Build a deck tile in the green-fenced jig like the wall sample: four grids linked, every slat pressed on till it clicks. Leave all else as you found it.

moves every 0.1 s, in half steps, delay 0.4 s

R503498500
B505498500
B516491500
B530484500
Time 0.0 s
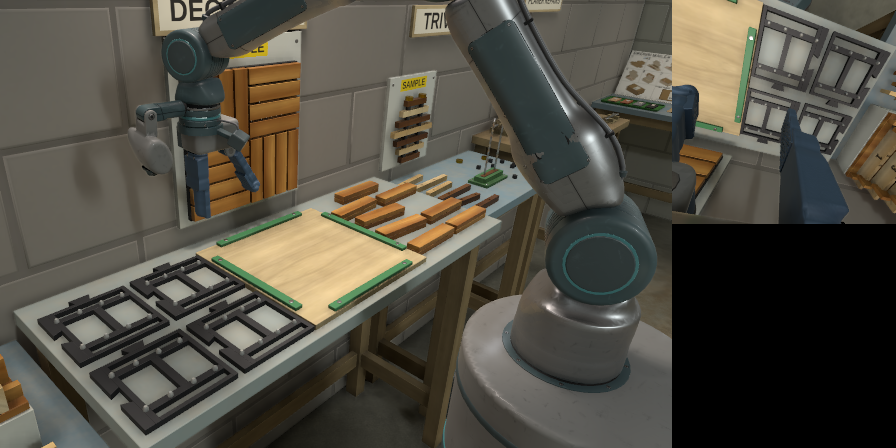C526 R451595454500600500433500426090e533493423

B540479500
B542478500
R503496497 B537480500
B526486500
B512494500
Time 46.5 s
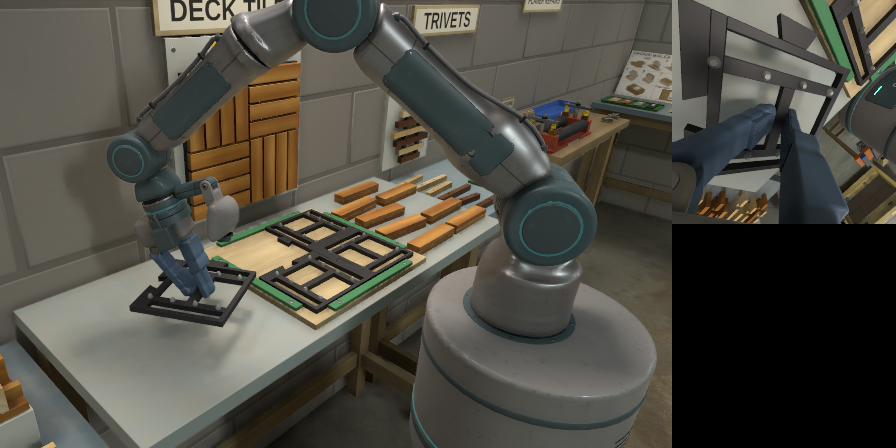C526 R452628445536593491590463477012e503510438

R511496536500536500500
R512496536500536500500
R513496536500536500500
R511496537501536501500
R509496538501536501500
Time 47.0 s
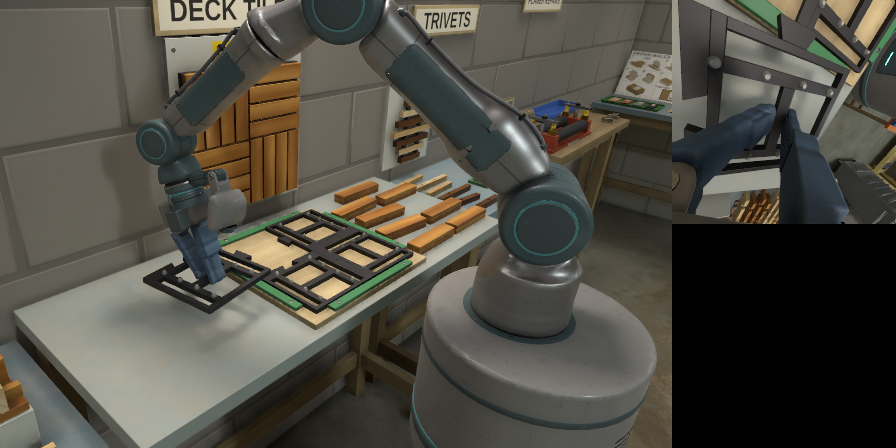C526 R454627455531593479576463447012e506509447

R510496536500536500500
R510498535500536500500
R510498535500536500500
R511498536500536500500
R511500537502536501500
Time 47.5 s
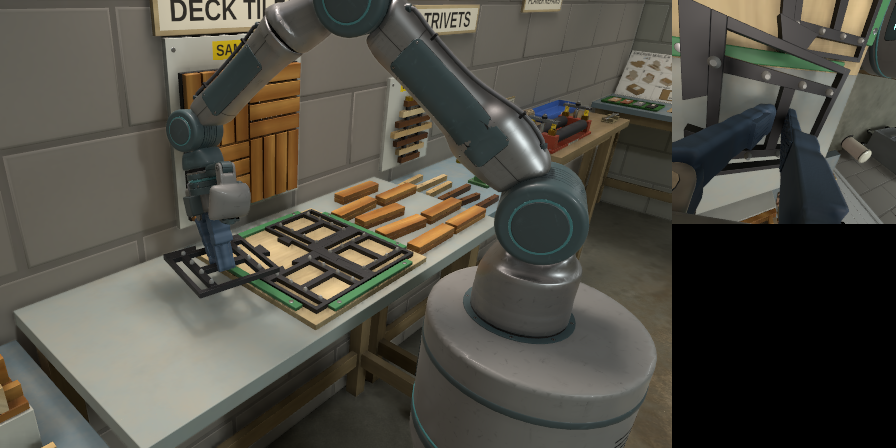C526 R456627465521593470554463424012e510507455

R509500537502538501500
R510498535500538500500
R510498536500536500500
R511500537502536500500
R511502536502536500500
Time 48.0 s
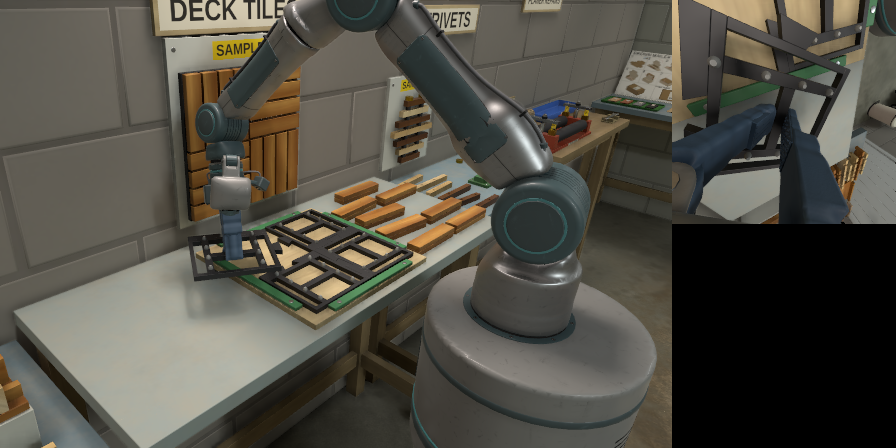C526 R458627475510593464525463410012e515506462

R510502536500536502500
R510502535500536502500
R511502535500536500500
R511504534502536499500
R510506535502538499500
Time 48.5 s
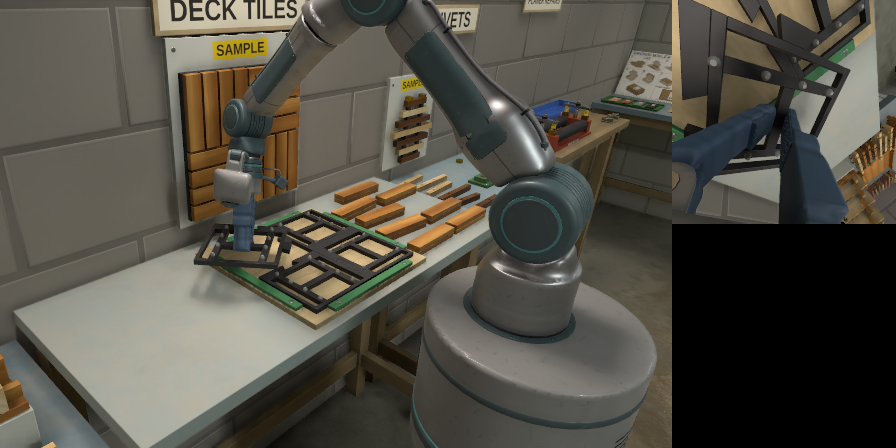C526 R461628485498593463492463407012e520504468

R508506536500536500500
R509508536500536500500
R510512532501532502500
R508516526503528500500
R505522516502518499500
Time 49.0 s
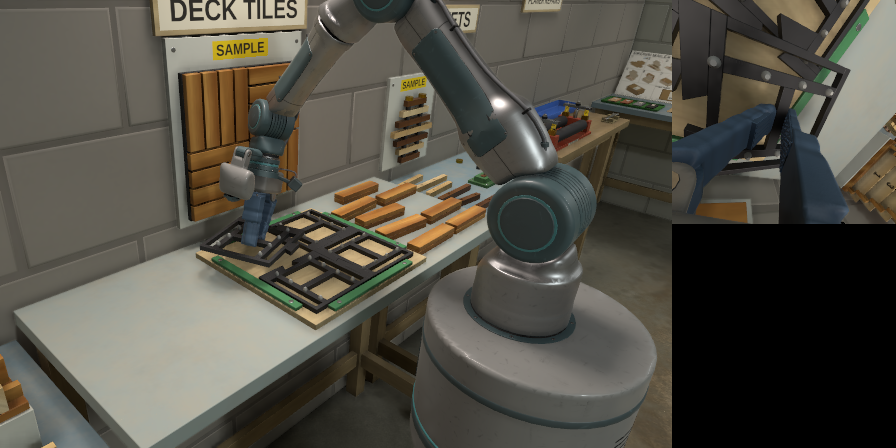C526 R463630495485593467460463416012e525503473

R504526507500510500500
R503518503
hold
hold
hold
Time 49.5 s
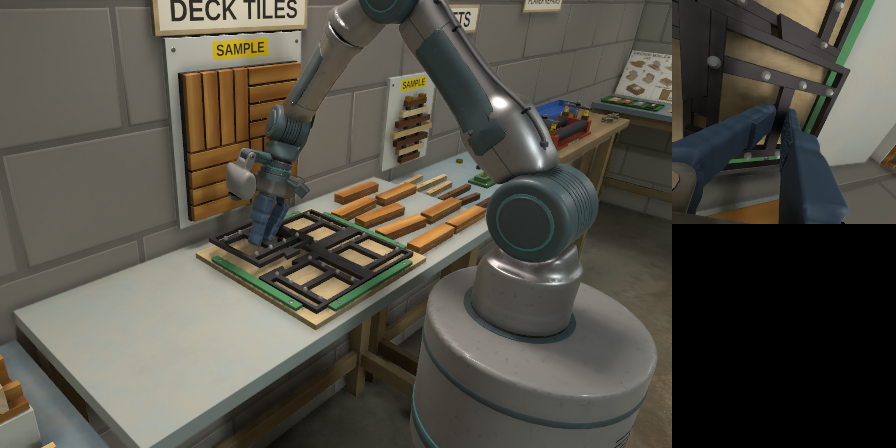C526 R465634503477593472439463430012e527505477

hold
hold
R501498499
R500498497
R500498497
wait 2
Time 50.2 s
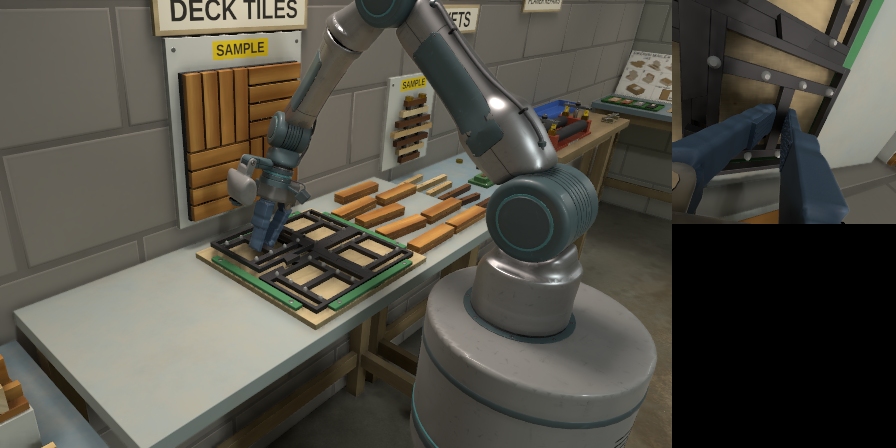C526 R465637503476593472438463431012e526506478

R500502497
R499506499
R499506499
R500504500
R501502499
hold
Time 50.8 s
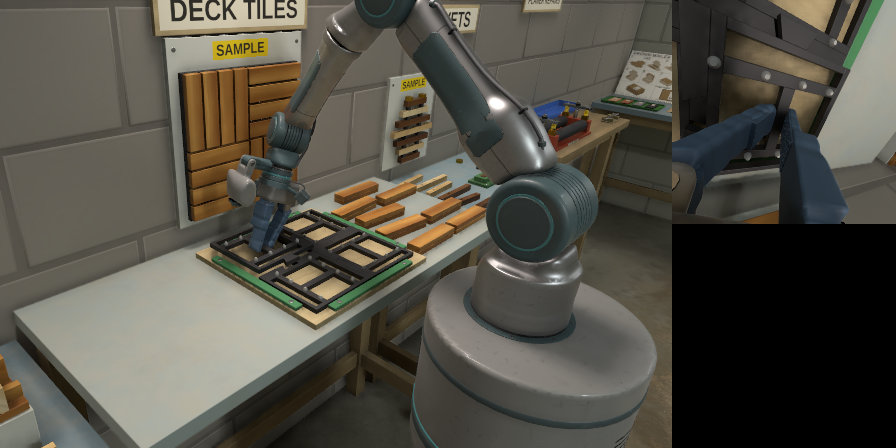C526 R465638503476593472438463431012e526506478

R501500499
hold
hold
R501500499
hold
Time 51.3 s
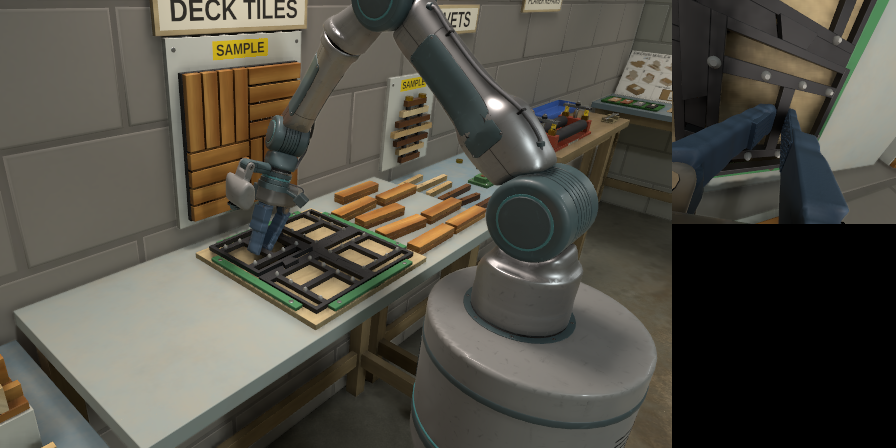C526 R464639503476593472438463431012e525507478

hold
R501500499
hold
R501502499499500501492
R501504499
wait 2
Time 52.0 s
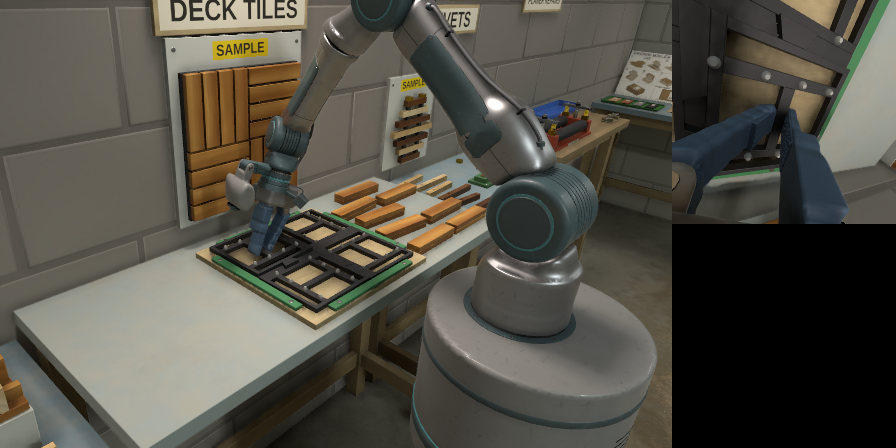C526 R464640503477593472438464431012e525507478

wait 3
R501496499
R501490499
R501484499
R501484499
R501490499499502501500
R500496500497502503500
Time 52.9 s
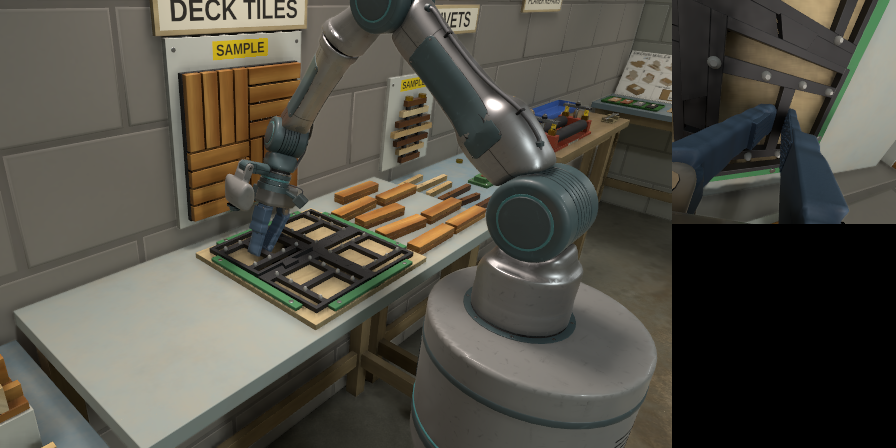C526 R464640503477593472437464431012e524508479

hold
R501498499499500501500
hold
hold
hold
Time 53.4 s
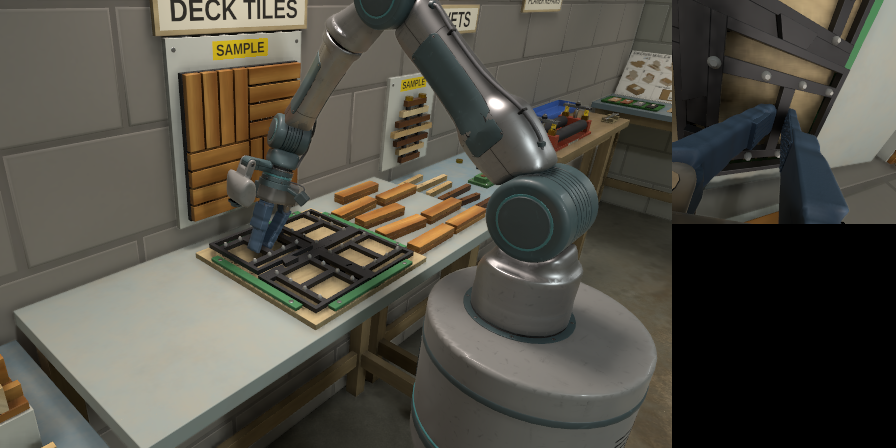C526 R464638503474592472438462432012e526507478

R500500500
R500502500
R501502499
R501502499
R503502497
hold
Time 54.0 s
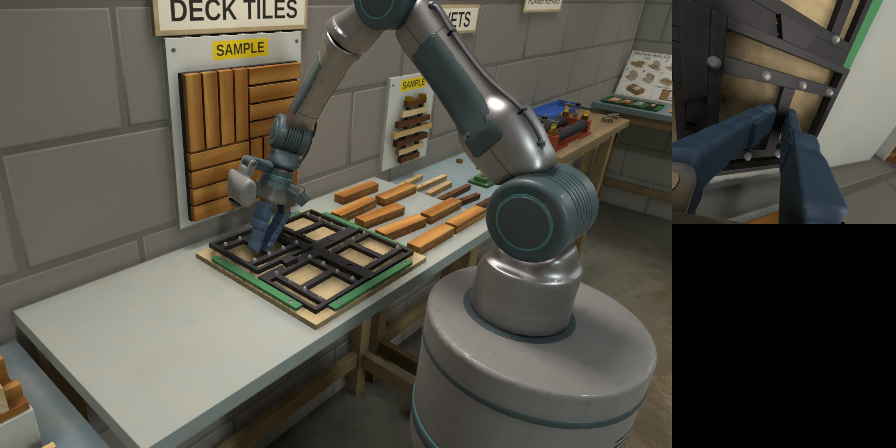C526 R464638503474592471438461432012e526507479

hold
hold
R500500500
hold
R499502499
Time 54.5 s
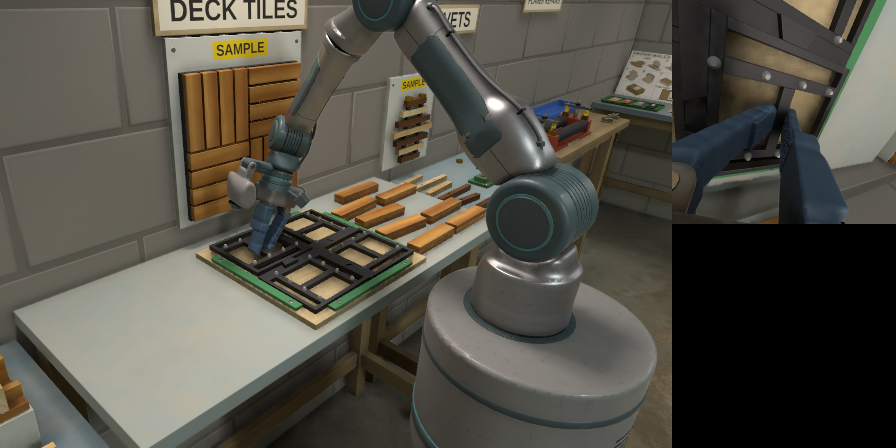C526 R464639503474592471438461432012e525507479

R500502497
R499502496
R500502494
hold
R500504497
R499504499
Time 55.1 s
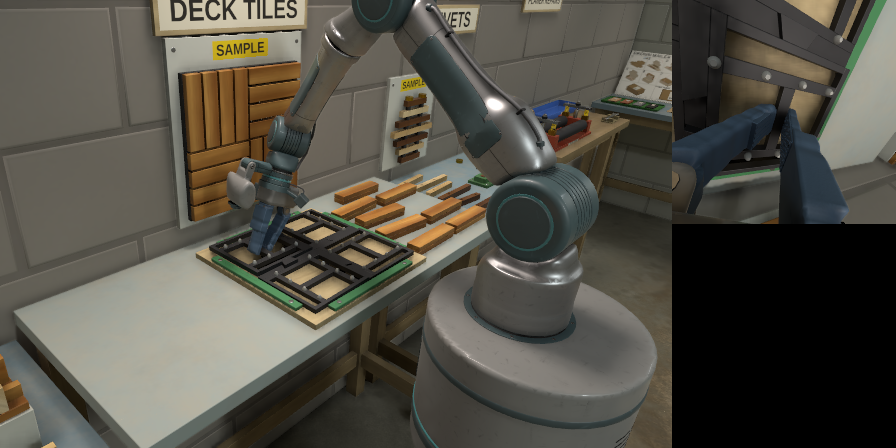C526 R464639503475592471438461432012e525508479

R499504501
R500504500
hold
R501504499
hold
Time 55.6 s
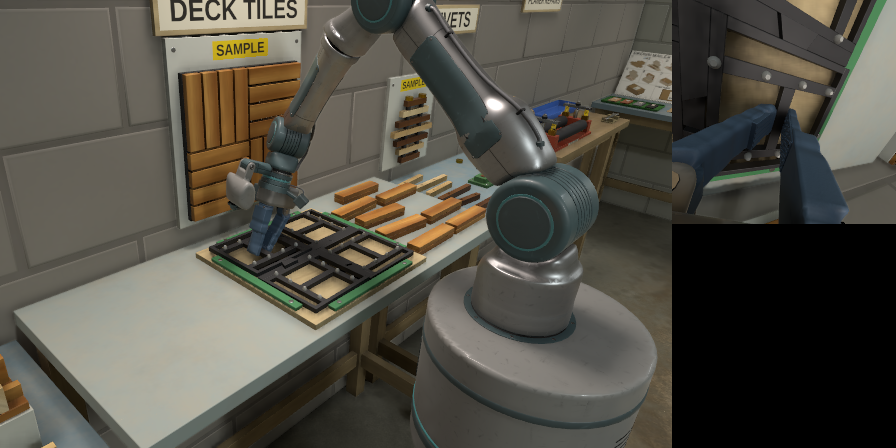C526 R464640503475592471438461432012e525508479

hold
R503502497
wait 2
R503506497
hold
R501508499
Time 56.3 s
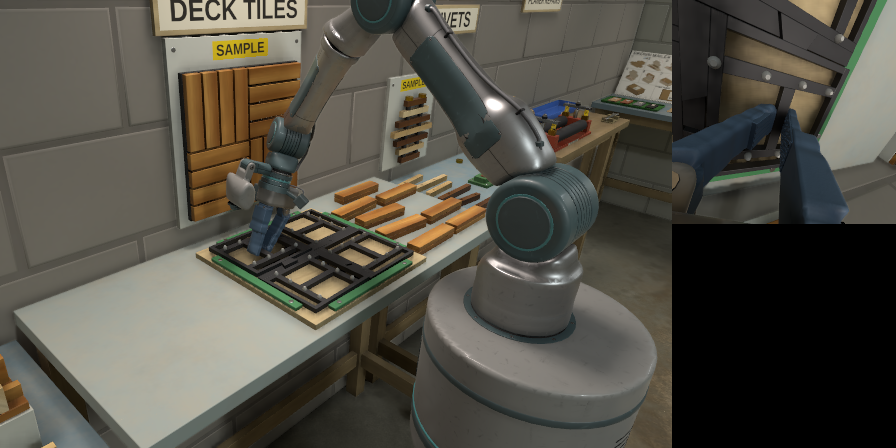C526 R464640503475592471438461432012e525508479

hold
hold
R501504499
hold
hold
R500506497
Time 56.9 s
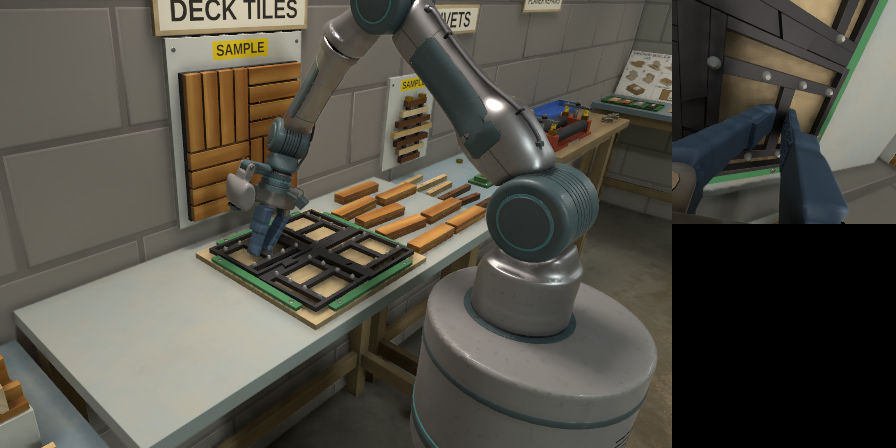C526 R464640503475592470437461432012e524509480

R499510499
R499512499
R499514499
hold
R500514497
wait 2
R500508497501500501510
R500504497501500501506
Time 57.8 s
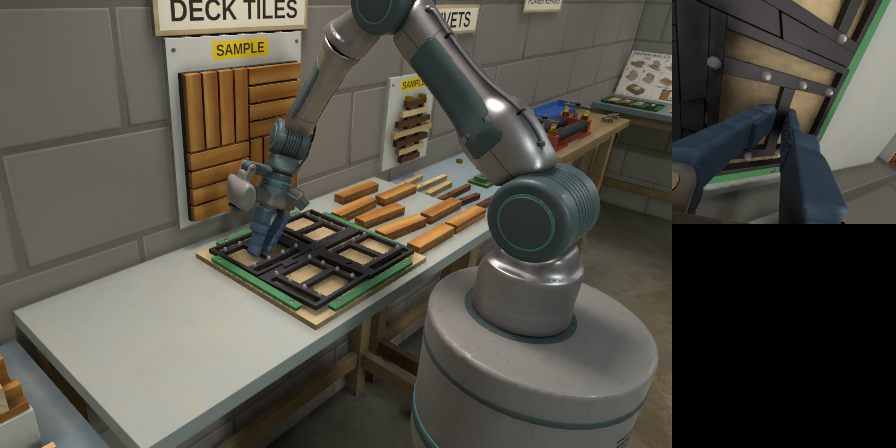C526 R464641503474592471438461432012e524509480

R500498497
R500490497
R503472500
R503450500500502500500
R509454494501514499500
R514474492503528497500
R515488490504536496500
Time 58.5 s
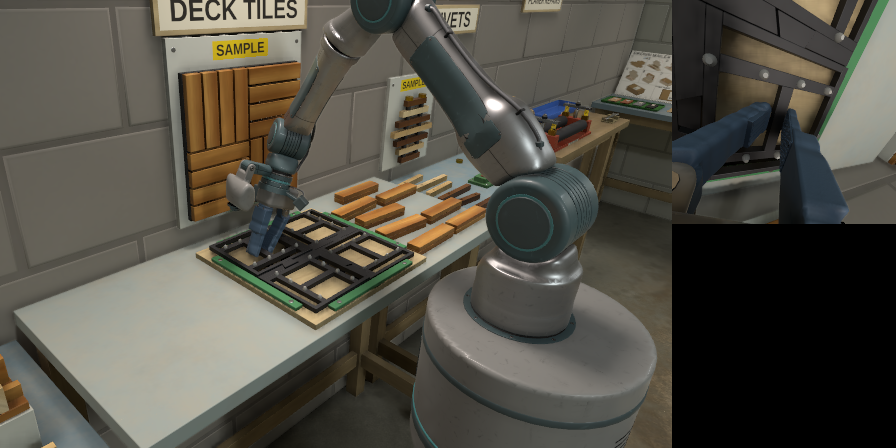C526 R464640503474592471438461432018e525508479

R515492492504536495508
R516492492503536495500
R517494492503538495515
R516496491503538495500
R516496489502536495507
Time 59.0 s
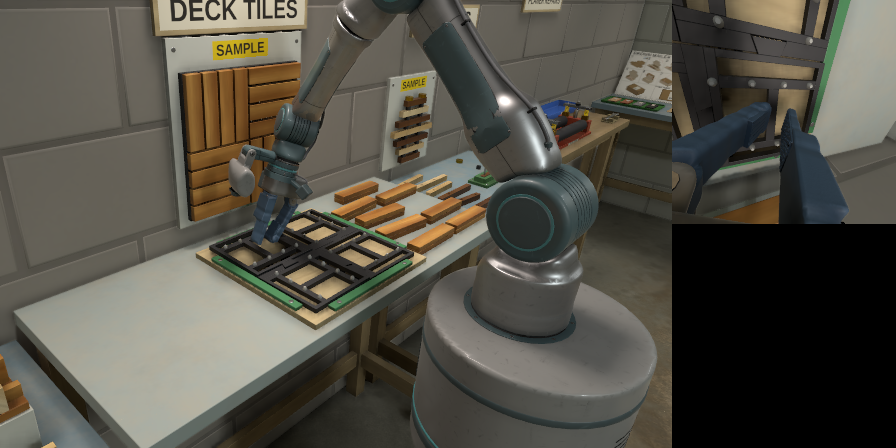C526 R466632501471593479424464446018e530500473

R517496489502536494500
R517496490501536496507
R516498491501536496500
R517498490501536494507
R517498491502536494500
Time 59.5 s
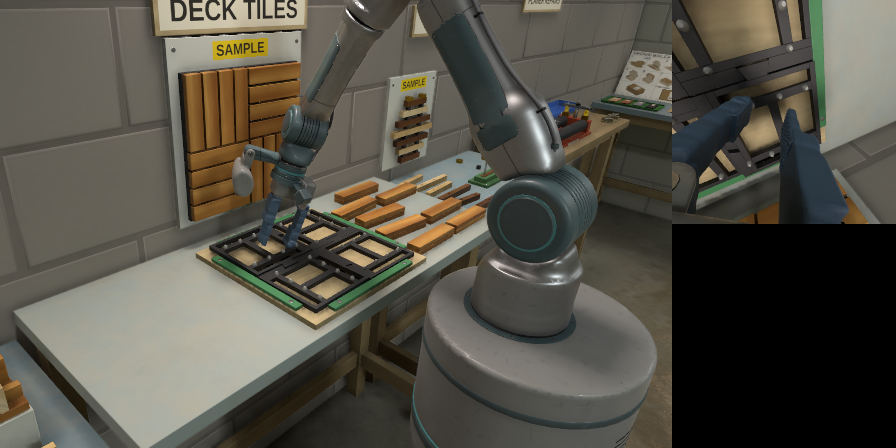C526 R470631499470595492408469475041e533495467

R516498490502538494507
R517500491500538494500
R517500492499538494507
R516500490499536494500
R518498491498536494507
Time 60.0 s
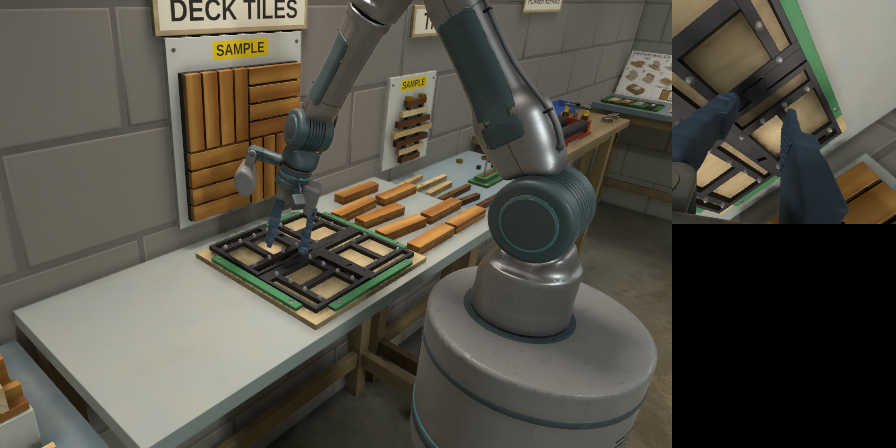C526 R475631497474596502404474508059e535491462

R518500491498538494500
R518502490498538495500
R515504490497536495500
R516506492498534497500
R513516494498524497500
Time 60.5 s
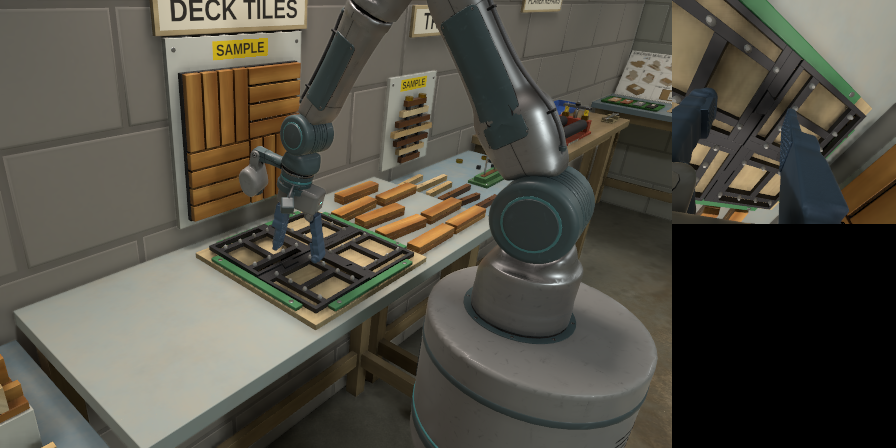C526 R479631495481598509411479541076e535490458

R507524497499514498500
R502526499
R501524499500502500500
R503524497
R503526497
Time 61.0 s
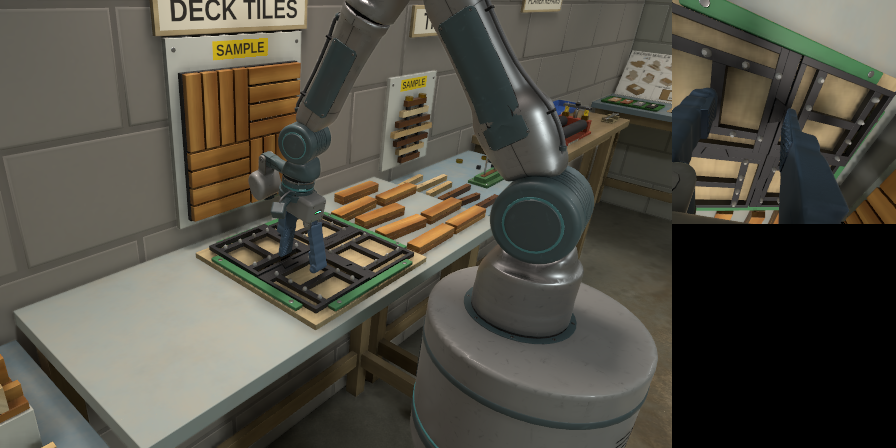C526 R482635492488599511426484565076e533490457

R503536497
R503542497
R503542497
R503542497
hold
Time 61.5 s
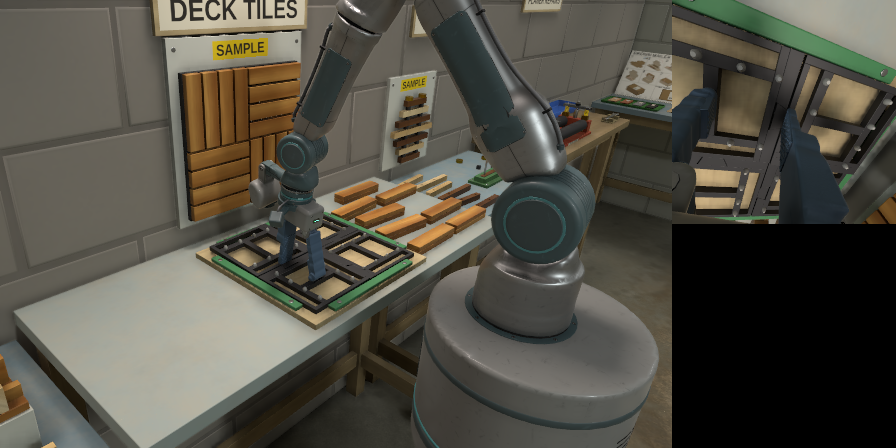C526 R482639493489599511427485566076e529493459

hold
R503502497
R503468500500496506500
R500458508501482507500
R499466514501470504500
R498484520501464502500
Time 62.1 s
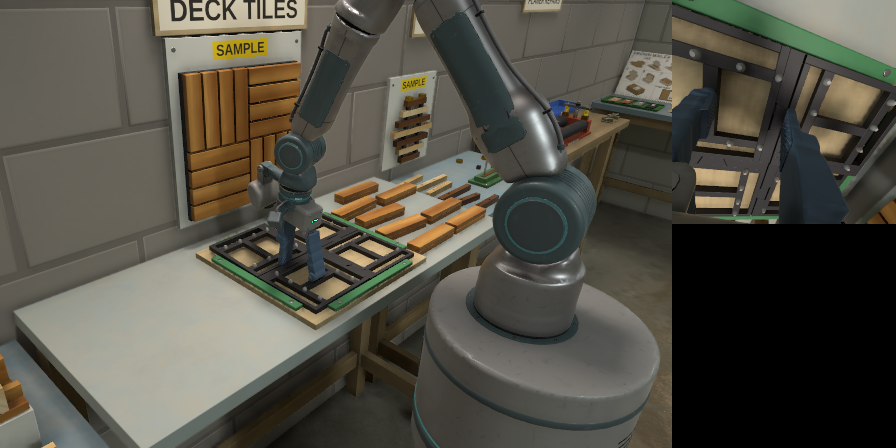C526 R482639493490599511427486566076e528494460

R496492522501464502500
R495494519498464501500
R497494520500462500500
R497494519500462500500
R497496520500464500500
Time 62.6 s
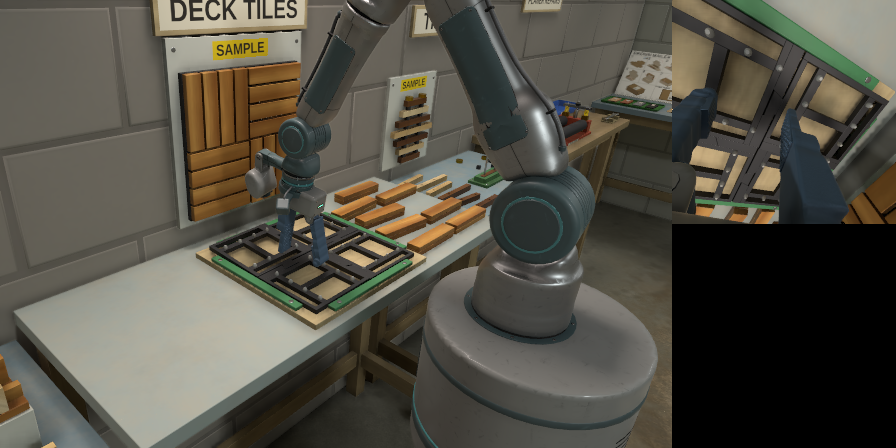C526 R482633496487599509415484551076e534491459

R497498519500464500500
R496498519500464502500
R496496519500464502500
R495496520500462500500
R496498520500462500500
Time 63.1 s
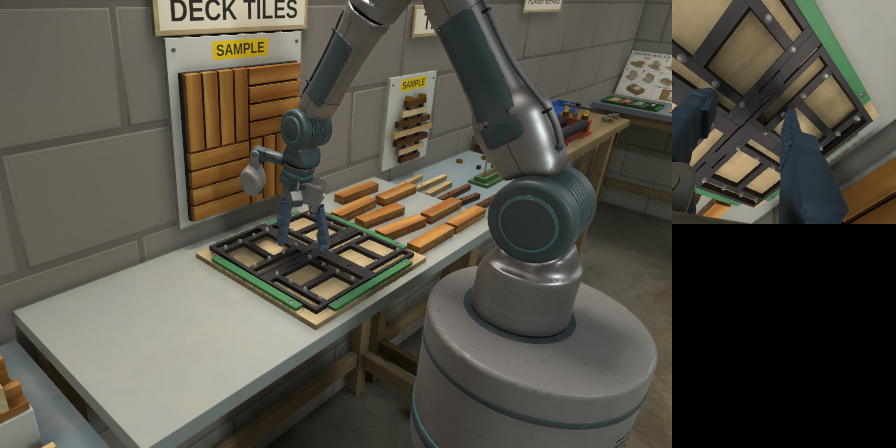C526 R480632501485599503403484519076e534492463

R496498520500464500500
R497498520500464500500
R498498520500464500500
R496500520500464500500
R497500520500464500500
